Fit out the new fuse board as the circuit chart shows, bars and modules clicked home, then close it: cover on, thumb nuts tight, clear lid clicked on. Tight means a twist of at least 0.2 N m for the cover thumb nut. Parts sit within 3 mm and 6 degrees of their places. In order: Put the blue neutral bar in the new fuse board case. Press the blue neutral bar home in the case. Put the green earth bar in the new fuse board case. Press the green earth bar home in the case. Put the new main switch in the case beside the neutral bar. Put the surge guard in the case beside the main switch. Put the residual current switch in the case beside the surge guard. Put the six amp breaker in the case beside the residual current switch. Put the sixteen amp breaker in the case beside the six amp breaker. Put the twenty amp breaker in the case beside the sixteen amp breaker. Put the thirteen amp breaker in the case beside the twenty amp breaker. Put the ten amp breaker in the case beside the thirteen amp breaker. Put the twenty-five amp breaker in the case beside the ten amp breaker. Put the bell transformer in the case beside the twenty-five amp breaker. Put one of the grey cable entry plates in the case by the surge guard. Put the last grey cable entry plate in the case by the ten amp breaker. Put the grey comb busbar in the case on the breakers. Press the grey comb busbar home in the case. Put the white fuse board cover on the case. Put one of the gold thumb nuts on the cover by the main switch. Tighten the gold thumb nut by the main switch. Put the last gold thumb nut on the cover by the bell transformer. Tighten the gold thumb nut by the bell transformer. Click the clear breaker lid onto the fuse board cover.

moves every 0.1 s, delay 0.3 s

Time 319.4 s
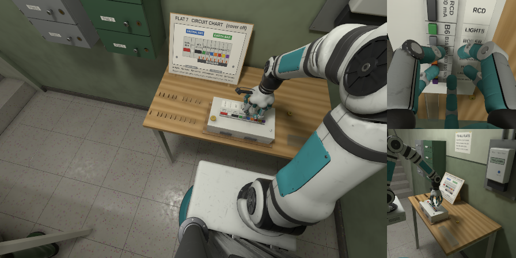C563 R571662352500600500588500548040t500472646i527491647m517523647r484523647l473491647e556531277

R541502505500482499500
R540502505500483499500
R541502505501483499500
R541502505501482499500
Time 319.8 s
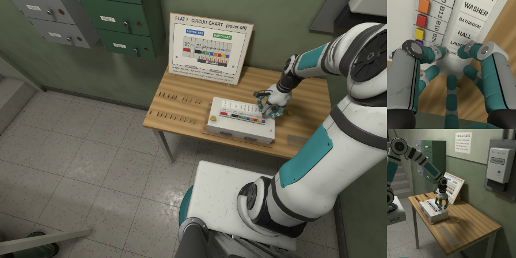C563 R589664355499600500572501570040t500472646i527491647m517523647r484523647l473491647e562533282

R541502504500482500500
R540503504500483500500
R540504505500483499500
R538510505500482499500
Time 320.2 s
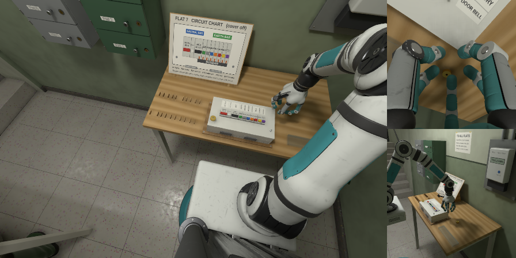C563 R607665357500600500551500586040t500472646i527491647m517523647r484523647l473491647e569537287

R533516504500483499500
R522522502501488499500
R511523501501493499500
R503519500500497500500
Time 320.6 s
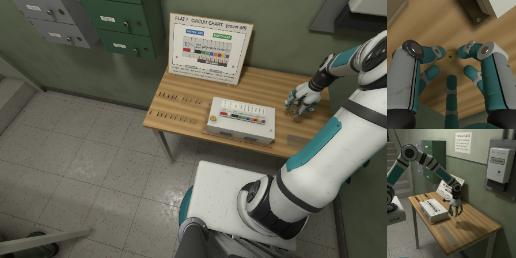C563 R624669359499600500526500597040t500472646i527491647m517523647r484523647l473491647e578542292

R500513499500499500500
R499507499
hold
hold
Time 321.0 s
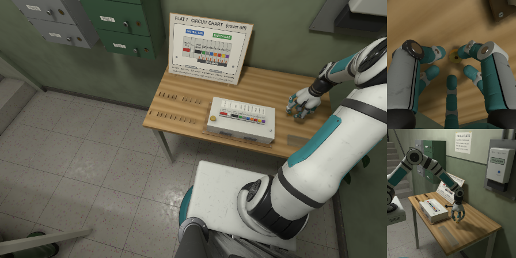C563 R629678360499600500516500599040t500472646i527491647m517523647r484523647l473491647e584548297

hold
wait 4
R499499500500496500500
R499499501500492500500
R499499502500489500500
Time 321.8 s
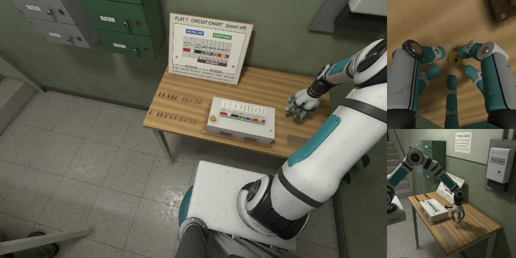C563 R629679360500600500516500599040t500472646i527491647m517523647r484523647l473491647e584549298

R499499502500486500500
R499500502500484500500
R499500502500483500500
R500499502500485499500
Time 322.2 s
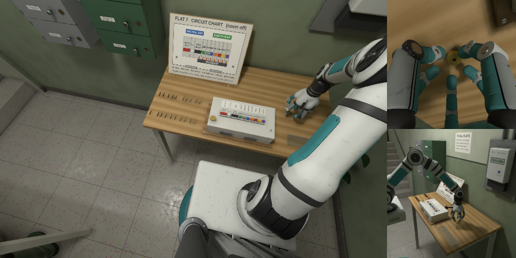C563 R628679361500600500503500600040t500472646i527491647m517523647r484523647l473491647e584549298

R500499502501489499500
R499499501501492500500
R499499499500495500500
R500499499
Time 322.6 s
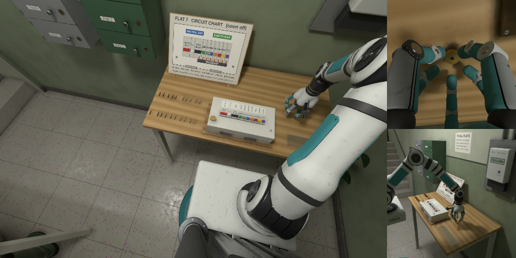C563 R628679362501600500480500598040t500472646i527491647m517523647r484523647l473491647e584550299

R500499499500499500500
hold
hold
R500504499
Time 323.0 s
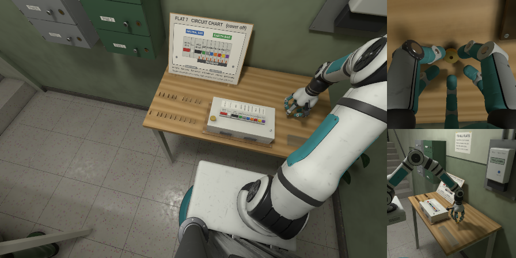C563 R628679362501600500473500596040t500472646i527491647m517523647r484523647l473491647e584550299

R500509499
R500513500
R500514500
R500512499
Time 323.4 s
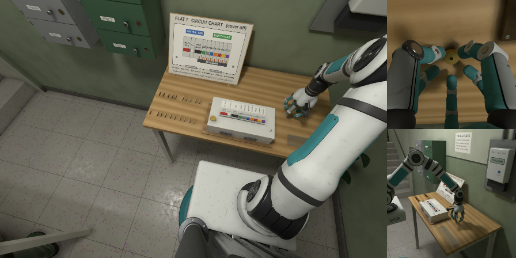C563 R628681362500600500473500596040t500472646i527491647m517523647r484523647l473491647e584550299

R500507499
R500503499
hold
hold
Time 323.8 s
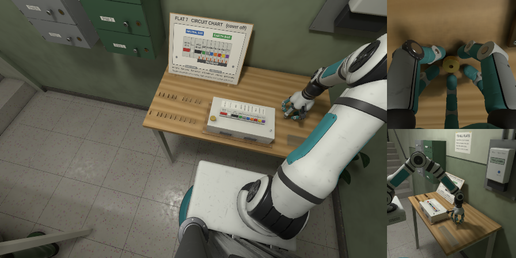C563 R628686362500600500473500596040t500472646i527491647m517523647r484523647l473491647e586553302

R500499499t500501500i498501500m499499500r501498500l502500500
Rt500505500i494502500m497496500r503495500l505502500
Rt500508500i491503500m495493500r505492500l508503500
Rt500510500i494502500r503495500
Rt500505500i494502500r504495500l505502500
Ri497501499r502498499
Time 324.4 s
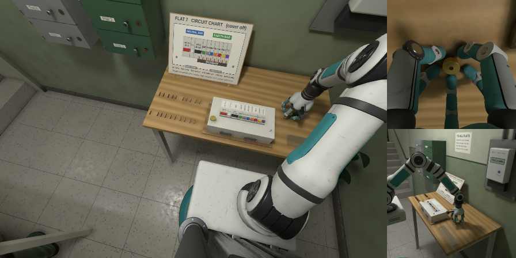C563 R628687363500600500473500596037t500473646i525492647m516522647r485522647l475492647e586553302

Rt500505497i490503495m495493496r506492495l509503496
Rt500511494i483505490m490486491r510486490l516505491
Rt500514492i478507486m487483487r513482487l520506487
Ri479507487m488484488
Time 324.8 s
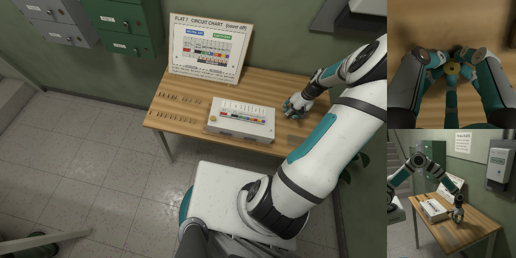C563 R628687363500600500473500596023t500481647i519494647m512516647r488516647l481494647e586553302

Rt500510494i483507490m490487491r511486491l516504491
Rt500508496i487506492m492490493r509489493l513503493
hold
Rr510489492
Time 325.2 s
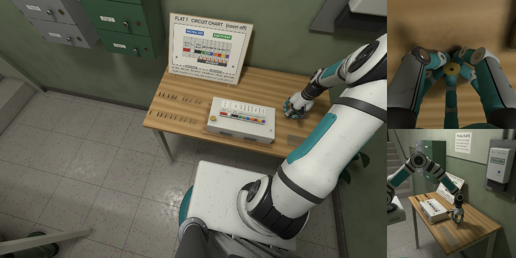C563 R628687363500600500473500596019t500483645i516493646m510514645r489514646l483495646e586553302

hold
hold
R499489498
R497478497500498501500
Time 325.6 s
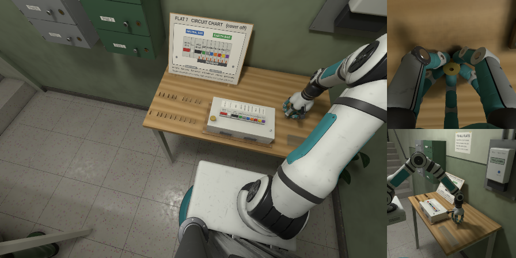C563 R628687363500600500473500596019t500483646i517494646m510514646r489514646l483495646e586553302

R491473491500493501500
R484474485500487500500
R478477481500484500500
R474481477500482500500
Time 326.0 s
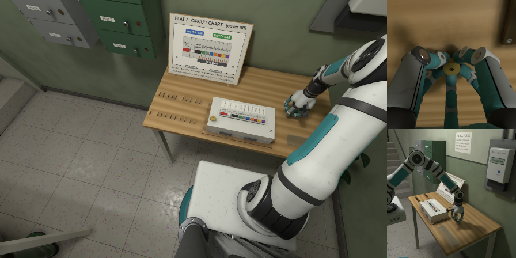C563 R627681362500600500470500596019t500483646i517494646m510514646r489514646l483495646e585551300

R472483475500481500500
R471484475500482500500i487507492m493489493
R471484475499482500500
R471484475499482500500t500509495i485507492m492488493r511489492l514503492
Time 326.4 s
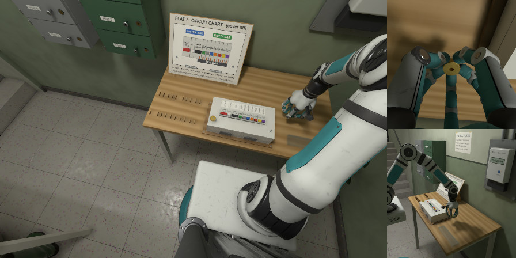C563 R617672353500600501447500585019t500483646i517494646m510514646r489514646l483495646e577541291

R471484475499482501500t500511494i483508490m491487491r512487490l516504491
R472484474500481501500
R472485474500481501500t500512493i481508488m489485489r513485489l518504489
R472487475500482500500i480509487m488484489r514484488
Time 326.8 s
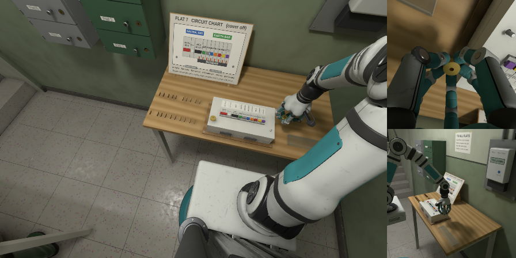C563 R604665343501600500426500567019t500483646i517494646m511514646r489514646l483495646e568533280

R476494479499485500500
R483502484499489501500
R492508492500492501500t500510495i483508490m490487491r512487491l515503492
R498509497500495500500t500508496i486507492m492489493r510490493l512502494
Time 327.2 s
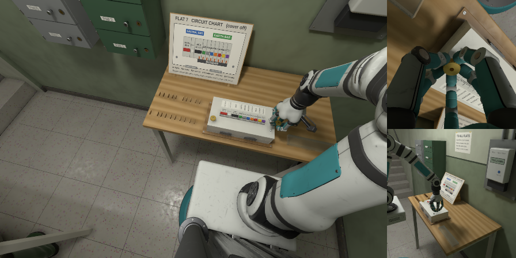C563 R592659332501600501410500544019t500483645i517494646m511514646r489514646l484495645e559528266

R500505499500497500500
Rr511489492
hold
hold
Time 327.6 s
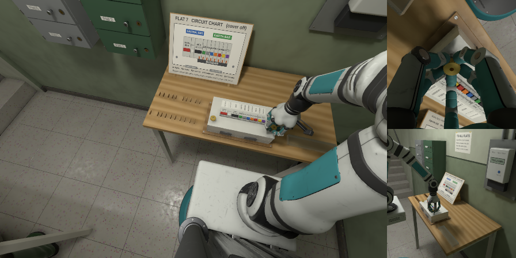C563 R588663329500600500406500534019t500483645i517494646m511514646r489515646l483495646e557528264

hold
hold
R501500500
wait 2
R501499499
hold
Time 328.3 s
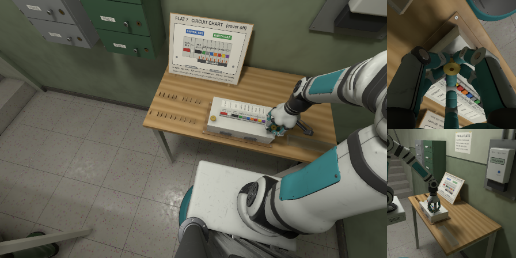C563 R588663329500600500406500534019t500483646i517494646m511514646r489515646l483495646e557528264

hold
R500502499
R500504499
R500505499
R500505499
R500505499
